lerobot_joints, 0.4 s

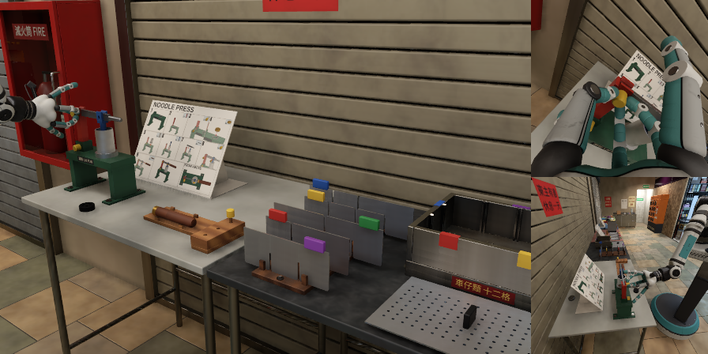R joints -90 55 89 -130 49 -101, 211 781 268, 59 78 -24, 73 -63 -27, 16, tips 0 -15 146, 89 -29 145, 10 13 146, -9 14 146, -94 -30 144. Torso joints 815. Base. Camera 815 -1001 615, 2 95 -31, 100 -3 -2
{"j1.pos": -89.5, "j2.pos": 55.1, "j3.pos": 88.6, "j4.pos": -130.2, "j5.pos": 49.3, "j6.pos": -101.2, "grip.pos": 10, "thumb_x.pos": 0.0, "thumb_y.pos": -15.1, "thumb_z.pos": 146.0, "index_x.pos": 89.3, "index_y.pos": -29.1, "index_z.pos": 145.5, "middle_x.pos": 9.9, "middle_y.pos": 13.1, "middle_z.pos": 145.9, "ring_x.pos": -9.3, "ring_y.pos": 13.5, "ring_z.pos": 145.9, "little_x.pos": -93.8, "little_y.pos": -30.4, "little_z.pos": 143.6, "t1.pos": 815.2, "forward.pos": 0.0, "left.pos": 0.0, "turn_left.pos": 0.0}

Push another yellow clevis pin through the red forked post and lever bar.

{"j1.pos": -89.5, "j2.pos": 55.1, "j3.pos": 88.5, "j4.pos": -130.3, "j5.pos": 49.2, "j6.pos": -101.2, "grip.pos": 1, "thumb_x.pos": 0.0, "thumb_y.pos": -3.1, "thumb_z.pos": 139.0, "index_x.pos": 89.1, "index_y.pos": -29.2, "index_z.pos": 145.5, "middle_x.pos": 2.9, "middle_y.pos": 3.1, "middle_z.pos": 138.9, "ring_x.pos": -2.2, "ring_y.pos": 4.5, "ring_z.pos": 139.9, "little_x.pos": -93.5, "little_y.pos": -30.3, "little_z.pos": 143.8, "t1.pos": 815.2, "forward.pos": 0.1, "left.pos": 0.1, "turn_left.pos": 0.0}
